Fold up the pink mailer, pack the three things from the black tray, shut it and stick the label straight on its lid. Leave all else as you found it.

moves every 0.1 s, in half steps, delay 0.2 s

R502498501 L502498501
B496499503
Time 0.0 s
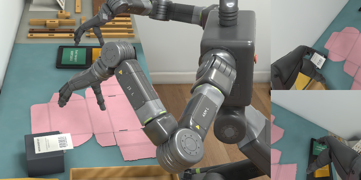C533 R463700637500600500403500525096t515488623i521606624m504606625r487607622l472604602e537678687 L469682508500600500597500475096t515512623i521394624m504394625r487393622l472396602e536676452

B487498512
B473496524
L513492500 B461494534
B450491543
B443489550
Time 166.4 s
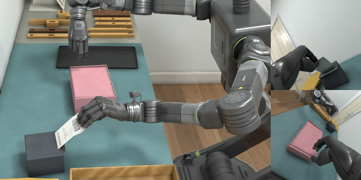C533 R456702619496600500517501401022t515528624i524565625m507565625r490540566l478539560e515670681 L471693512418553477551585513000t515457623i518447626m504447625r488451620l473450609e578661477

L533478600496502499500e450486523
L529486605496502499500t501480491i500516493r500501499e436494531
L525488606496502501500e428496539
L519490606496502501500e419498550
L512492608496502499500i503517493m500505497e413496563
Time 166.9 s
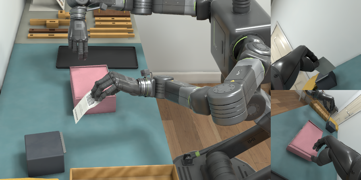C533 R456702619496600500517501401022t515528624i524565625m507565625r490540566l478539560e515670680 L478689539418553477552585509000t514457623i517447626m504447625r488452620l473450609e565658483

L502496611496502499500e409498574
L493500607496502499500e414504583
L487502606496502499500e423508588
L484504607496502501500i503518492e430512594
L484506607496504501500e438512593
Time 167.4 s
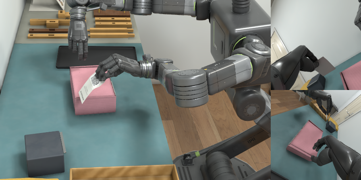C533 R456702619496600500517501401022t515528624i524565625m507565625r490540566l478539560e515669681 L477689567418553477553584505000t514457623i517447626m504447624r488452620l473450609e542658503

L483506606e447514598
L481504604498502499500t500481491i500515493e456514597
L485504600496502499500e466514594
L491502571i498514494
L498498529i497511496m500508497
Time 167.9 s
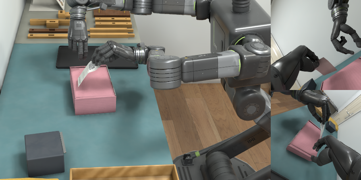C533 R456702620496600500517501401022t515528624i524565625m507565625r490540566l478539560e515670681 L471691594418553477554584502000t514457623i524449625m504445625r488452620l473450609e529662529

hold
Lt502481492i498513494m501508496
hold
hold
L501498498
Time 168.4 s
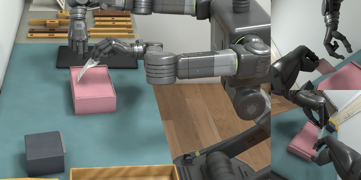C533 R456702620496600500517501401022t515528624i524565625m507565625r490540566l478539560e515670681 L471691596418553477554584502000t514457623i522449626m504445625r488452620l473450609e528662532

hold
L501498496
Lt503480492
hold
hold
L503500499510492501500
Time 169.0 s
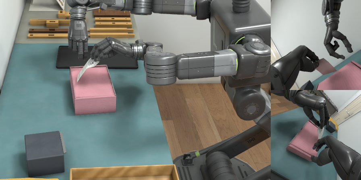C533 R456702620496600500517501401022t515528624i524565625m507565625r490540566l478539560e515670681 L471691595418553477554584501000t514457624i522448626m504445625r488452620l473450609e528662532

L503502499522486503500
L503504499528482505500
L503504497526482505500t504481491m500509495
hold
L503500499504496499500e498500506
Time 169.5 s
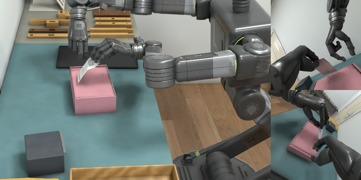C533 R456702620496600500517501401022t515528624i524565625m507565625r490540566l478539560e515670681 L471692595419555477550584522000t514457624i522448626m504445625r488452620l473450609e527669535

hold
hold
L499496496499506502500
L496498494497510501500
L499508496497508501500
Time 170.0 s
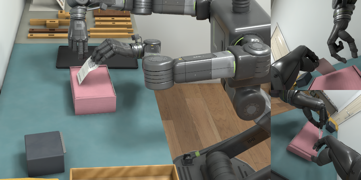C533 R456702620496600500517501401022t515528624i524565625m507565625r490540566l478539560e515670681 L471692595420555477550583524000t514457623i522448626m503446625r488452620l473450609e527669535

L511518499
L524530504501502504500
R504498493 L534534505500500506500
R505502461 L534536505497500508500t505481492i497514494e506550508
R504508427 L526532505497500509500e509558505
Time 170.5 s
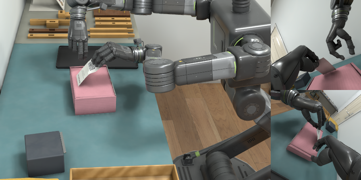C533 R456702620496600500517501401022t515528624i524565625m507565625r490540566l478539560e515670680 L474697595417553480549585521000t514457623i522448626m503446625r488452620l473450609e528673535

R504510408 L519534500499500510500e512558502
R503512410 L517532500499500510500i500516493m501507497e512554502
R503518412 L516532501499500510500e515556501
R504526421 L514532503499500508500i503517493e516552501
R502528452 L508518501e513530500
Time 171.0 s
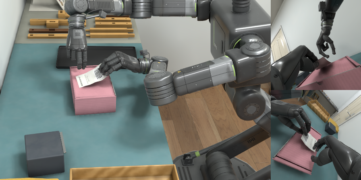C533 R457705600497600500517501401022t515528624i524565625m507565625r490540566l478539560e513670664 L479706596413545479542589519000t514457623i516447626m503447624r488452620l473450609e530688536

R502532482 L506506502499500502500
R502528501 L502498501
R503522503 Lt503481492i503518493m501504498
hold
hold
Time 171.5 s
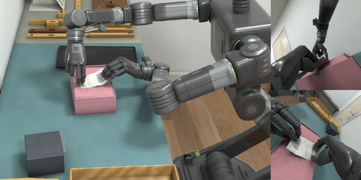C533 R457712591496600500517501401022t515528624i524565625m507565625r490540566l478539560e514672658 L481710597412543479539590519000t515457624i517448626m503448624r488451620l473450609e532692536

R501510503 Lt502480492i500516493
hold
R502506505t499501500
R500490517 Li503518492
R497472533
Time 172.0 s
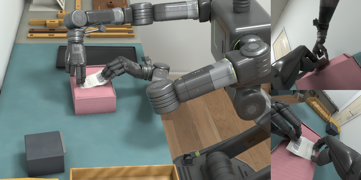C533 R457712591496600500517501401022t515528624i524565625m507565625r490540566l478539560e514672658 L481710597412543479539590519000t514458624i516448626m504447624r488451620l473450609e532692536

R494468559
R495482576 Lt502480491i500515493
R494504578e502504556
R497512564
R498520537 Li503519492
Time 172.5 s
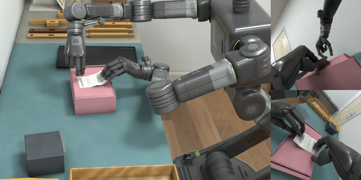C533 R455709604496600500517501401021t515529624i524565625m506566625r490540566l478539560e514672669 L480710597412543479539590519000t514457624i517448626m504447624r488451620l473450609e532692536

R501522511
R503516499 L497488497501500496500
L493480496503500492500t501481492i500516493e504500489
Rt501500500 L489474496501500490500e505502485
L487476495501500490500e505502487
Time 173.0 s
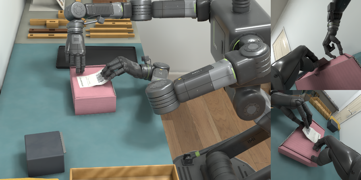C533 R454713611496600500517501401021t514529624i524565625m506565625r490540566l478539560e514673673 L480708596413544479541589520000t515458624i520448626m504447625r488451620l473450609e532691535

L486476493503500491500
L486480493503500491500
L491484497502500494500
hold
Ri500502501
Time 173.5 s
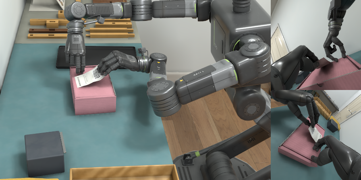C533 R454713611496600500517501401021t515528624i524564625m506565625r490540566l478539560e514673673 L476703595417553480549585521000t515458624i520448626m504447625r488451620l473450609e532690532

Rt501500501 L503498499500500500500
R503502499 L504500499500502500500
R503488499 L508508501499506504500e508516490
R504474495 L512516502499512510500e517530482
R505468480500498500500 L515518501498514512500e519534481
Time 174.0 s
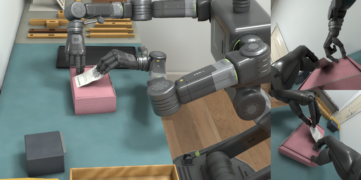C533 R454712611496600500517501401022t515528625i524566626m506565625r490540566l478539560e514673673 L476704595417552481549585520000t515458624i520448626m504447625r488451620l473450609e533691531

R508472465t500500499i500499499 L516518501498512512500e518530483
R511484451 L515522501499508510500e518528489
R509492448 L510520501499506510500e516524495
R507496467 L506514500
R504498489
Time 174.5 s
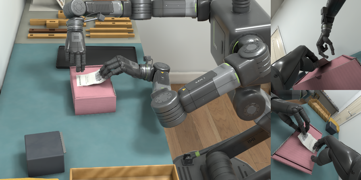C533 R456707601497600500518501402022t515528624i524565625m506565625r490540566l478539560e514670666 L479710596410543489541590514000t515458624i520448626m504447625r488451620l473450609e538699527

hold
R502498501
hold
R504498495
R510502472
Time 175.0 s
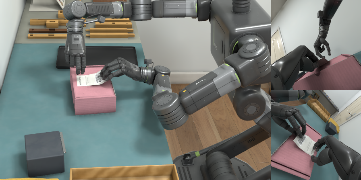C533 R456707600497600500518501402022t515528624i524565625m506565625r490540566l478539560e514669665 L479710596410543489541590514000t515458624i520448626m504447625r488451620l473450609e538700527

R512508451 Lt500481492i500515493
R512518460 L502498501502500501500
R506526481
R503528497 L502498501i498512495
R502520501
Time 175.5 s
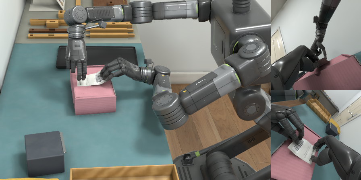C533 R458712592497600500518501402022t515528624i524565625m506565625r490540566l478539560e514671660 L479710596410543489541590515000t515458624i523449626m504447625r488451620l473450609e538700527

R502510501
Rm500499500
Rt500506499i500498500m500497499r500500499l501500499
Rt501512497i499495499m500494498r500500497l501500497
Rt501515496i499494498m499494497 Lt500486495i498510496m500504498
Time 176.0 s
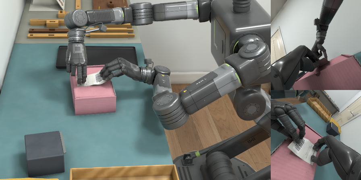C533 R458713592496600500518501402019t515530624i524564625m506563625r490540566l479539559e514672659 L479710596410543489541590515000t514457624i522448626m504446625r488451620l473450609e538700527

Rt501508498i499495499m500497499r500500497l501500497 L500492500t500495499i499503499m500502500
Rt499490503i501503501m500506502r500500502l500500502 L498486499t500501500i500499500m500499500r500499500l500499500
Ri501505502r500500502l500500502 L496484499t500501500l500498500
Rt499489503i501506502r500500502 L496488499t500502500i501498500m500498500r500497500l500497500
Rt499490502r500500501l500500501 Lt500502500i500497500m500497500r500497500l500497500
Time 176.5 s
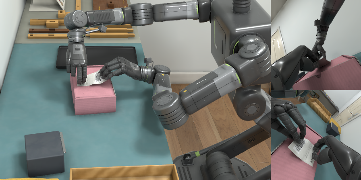C533 R458713592497600500518500402013t516535623i523562624m506564625r490540565l479539559e514673659 L479708596410543489541590515000t515459624i522447626m504445625r488450620l473449609e538699527

Rt499490502i501506502 Lt500506500i500493500m500494500r500492501l500494500
R502498501500500500500t499490502 Lt500511500i499491500m500492500r500490501l500488500
Rt499489502i501506502m500501501 Lt500511499m500495500r500491501l500489500
Rt499493501i501505501 Lt500509499r500494501
Lt501506499l500497500
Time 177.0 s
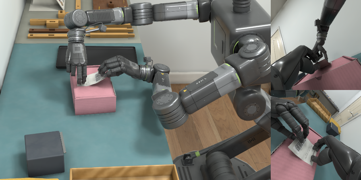C533 R458712592497600500518500402026t515525625i524566626m506566626r490540566l479539559e514672659 L478708596410543489541590515018t514470624i522437626m504437625r488438621l473436609e538699527

Rt499499500i500503500 Lt501503500
Ri500502500
R503504503t500502500i500501500 L501496503t501499501i499501499
R502508507t500503500 L501496503t501497501
R502510507t501504500i500499500 L509496503t501497501e504510501
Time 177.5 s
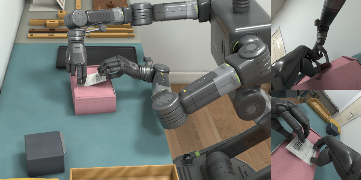C533 R458712592496600500518500402028t514523625i524568626m506566626r490540566l479539559e514672660 L478708596410543489541590515023t515475624i521437626m504437625r488437622l473435609e538699527

Rt501504499 L523496506t501496500e515526501
Rt501504499i499497499 L535496508e520538503
Rt500504499i499497499 L547496510t500496499e524542504
R501510504 L561498514t500496499e531550509
Ri500499500 L571498516501500498500t500496499e538558513
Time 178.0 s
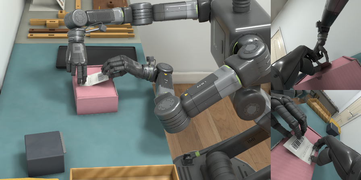C533 R458713592497600499518500402021t516529624i524565625m506566626r490540566l479539559e514673660 L486707597410543489541590515019t515471625i521437625m504437625r488437622l473434609e542705527

Rm500499500 L557518513498500487500e545566516
Rt499499501 L526544509496498473500t500498500e549564517
L505556504497496467500e550558519
L499558502496496463500e543546521
L490544499497498472500t500501500e523524512
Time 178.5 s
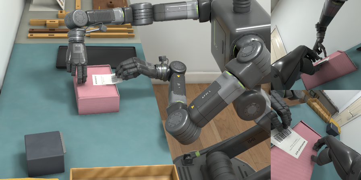C533 R458713593496600499518500402019t516531624i524565625m506565625r490540566l479539559e514673660 L495717600421559486557581514014t515466624i521437625m504437625r488437622l473434609e553721532

Rt499497501 L480530497498500482500
Rt500496500 L472528495t500502500i501503500m501506500
Lm501508500
Rt503497500m500501500 Li501505500m501509500
Rt504498501 Lt500501500i500506499m501511499
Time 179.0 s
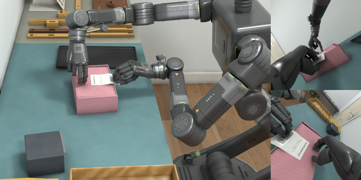C533 R458713593496600500518500402021t512528624i524564625m506564625r490540566l479539559e514673659 L494718600425564485563577514022t515469624i521433626m504431626r488437622l473434609e555724534

Rt505498501i500501501 Li500506499m501512499
L491520497i500507498m501512498
Rt505499501i500502501 L494508498t500501500i500506498r500499500l499499500
L498498499498502499500m500512497
Rt504499500i500502500 L502492501498506512500t500502500i500503499r500498500l500498500
Ri500502500 L504488499497510522500i500499500
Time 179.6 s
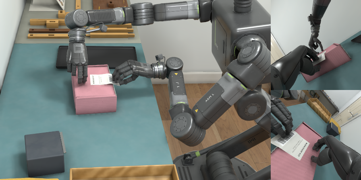C533 R458713593496600500518500402022t516528625i524564626m506565625r490540566l479539559e514673660 L493717600425564485563577513018t515470624i521439625m504435626r488436622l472434609e555724534

Rt502499500 L507486498497510528500i500496501m500503499l500499500e500488470
Rt501499500 L507488498497508522500i500496501m500494501
L504494501499504510500m500492501
Rt500500501 L502498501m500493501
Rt499501500i499500500m500499500
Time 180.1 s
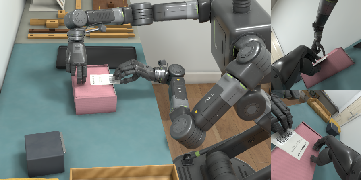C533 R458713593496600500518500402022t517528624i524565625m506565625r490540566l479539559e514673660 L494715600414550488549587506020t515472624i521436625m504438624r488434622l473432609e555722528

Rt499507498i499497499m500496498r500501499l500500499
Rt500512497i499494499m500494498r500500497l501500497
Rt500510498m500496499
Rt499495502i501502501m500504502r500500499l501500500
Rm500505502r500500502l500500502
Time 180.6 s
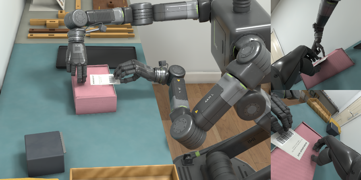C533 R458713592497600499518500402009t516538622i523562625m506560623r490540563l479539557e514673660 L494715600414550488550587507021t515472624i521435625m504435625r488434622l472432609e555722528

Ri501504501 L501500503
Rt499493501i501504501r500500502l500500502
Rt499493501
Rt499492501i501504501m500502500 L500498500m500499500r500502500l500502500
L493494502t501496499i500503499m500501500
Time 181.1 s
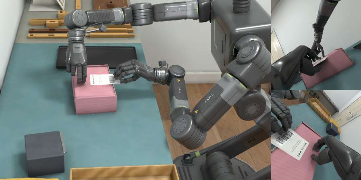C533 R458713593496600499518500402017t515532624i523564625m506564625r490540566l479539559e514673660 L494715600414550488550587507021t515472624i521435625m504435625r488434622l472432609e555722529

Rt500493501i501504501 L488492504t500497500i500503500m500503500r500503500l500503500
Ri501505501m500500501 Lt500497500i500504500m500504500r500505500l500505500
Rt500494501m500499500 Lt500498501i500504500m500504500r500505500l500505500
Rt500494501 Lt500497500i500505500m500504500r500505500l500505500
Lt500497500i500504500m500504500r500505500l500505500
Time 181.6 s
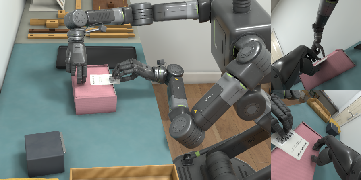C533 R458713593496600499518500402022t515528624i524565625m506566625r490540566l479539560e514673660 L492714600414550488550587507015t515468624i521439625m504438625r488439622l472437609e555722529

Lt500496500i500504500m500504500r500505500l500505500
Li500505500m500504500r500506500l500506500
Lt500496500i500505500m500504500
Rt500496501 Lt500496500i500504500m500505500
Lt500496500m500505500
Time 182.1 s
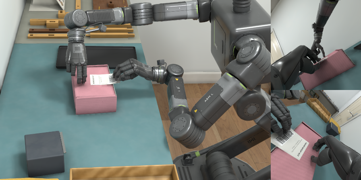C533 R458713593496600499518500402023t515527624i524565625m506565625r490540566l479539560e514673660 L492714600414550488550587507003t515464624i521446626m504444625r488447622l472446609e555722529

Lt500495500i499501500
Rt500497501i500504501 Lt500498499i499503499m500501499l500502500
Lt500493497i499505498m500502498r500502499l500504500
Lt501488495i500508497m500503498
Rt500497501 L500496500t501486495
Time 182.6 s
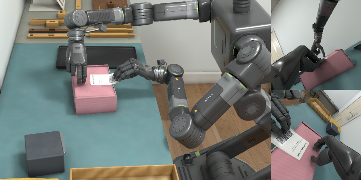C533 R458713593496600500518500402022t515528624i524565625m506565625r490540566l479539560e514673660 L492714600414550488550587507000t515462625i521448626m504448625r488449622l472448609e555722529

L500492500
L500486500t501488496i499507497r500502499
Rt500497501 L499484502
Ri501503501 L499484502
L502490501i499508497m500503498
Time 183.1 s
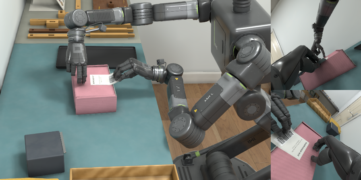C533 R458713593496600500518500402022t515528625i524566626m506565625r490540566l479539560e514673660 L492713600414550488550587506000t515460624i522449625m504448625r487449622l472451609e554721529

Ri500502500
Ri500502500
L502498501
R502504505
R506484513500502500500i500500501
